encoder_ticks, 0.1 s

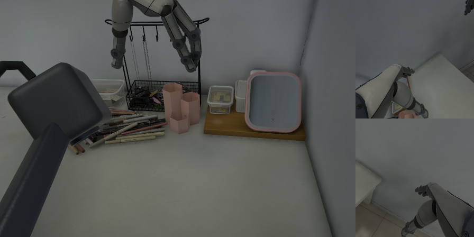R joints 106 7 -89 99 -111 91 -89, 436 75 257, 0 0 -100, 100 0 0, 96, tips 15 -12 123, 21 106 124, 4 106 125, -13 107 122, -28 104 102. L joints 73 121 -51 111 110 -72 -4, 289 446 313, 0 0 -100, -100 0 0, 96, tips 15 12 123, 21 -106 124, 4 -106 125, -13 -107 122, -28 -104 102. Torso joints 508. Camera 408 93 474, -20 78 -59, 98 19 -7
3255,2133,1036,3171,788,3088,1034,96,15,-12,123,21,106,124,4,106,125,-13,107,122,-28,104,102,2877,3426,1469,3311,3303,1227,2001,96,15,12,123,21,-106,124,4,-106,125,-13,-107,122,-28,-104,102,508

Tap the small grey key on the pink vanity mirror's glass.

3255,2133,1036,3171,788,3088,1034,96,15,-12,123,21,106,124,4,106,125,-13,107,122,-28,104,102,2877,3426,1469,3311,3303,1227,2001,84,63,-30,117,23,-123,115,4,-122,122,-13,-115,119,-30,-106,101,508
